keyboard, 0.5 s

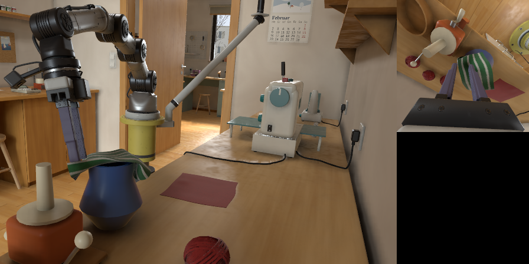R -214 178 537, 23 96 -17, -8 20 98, 28. Camera 341, 1 22 97, 100 -6 0

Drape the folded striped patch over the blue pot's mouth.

> r28 s9 k1 j2 z36
